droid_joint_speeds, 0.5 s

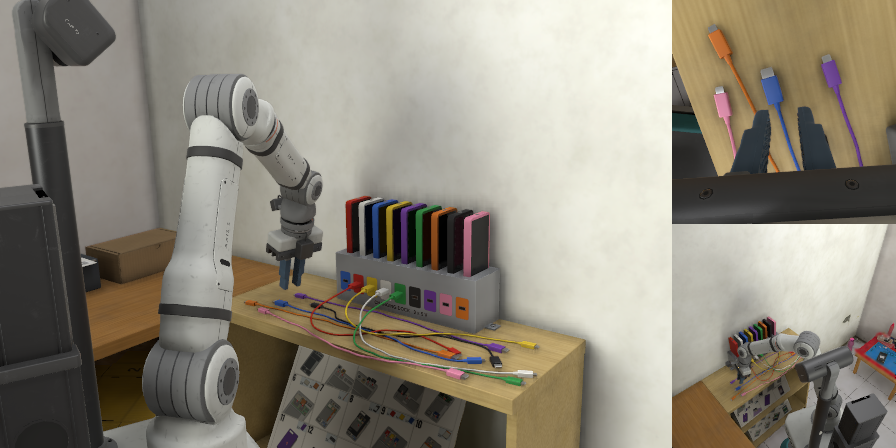R joints -44 17 108 17 48 -66, 395 392 59, -4 25 -97, 98 17 0, 22. Torso joints 316. Camera -184 -921 532, 45 86 -24, 88 -47 -4

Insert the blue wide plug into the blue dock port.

[-0.06, 0.05, -0.04, 0.04, 0.05, -0.27, 0.80, 0.000]
